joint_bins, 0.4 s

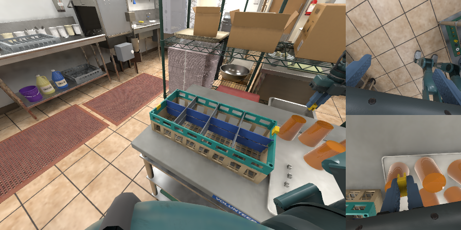R joints 88 77 -79 37 -95 95 -2, 354 -733 171, 2 3 -100, -63 -77 -3, 13. L joints 109 83 -91 106 -82 107 -155, 374 433 257, 0 0 -100, 0 -100 0, 110. Torso joints 433. Base. Head -18 42. Camera 109 -25 517, 71 -23 -67, -30 -95 0

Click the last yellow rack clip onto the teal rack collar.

128 128 128 128 128 128 128 0 128 128 128 128 128 128 128 255 128 128 128 128 122 128
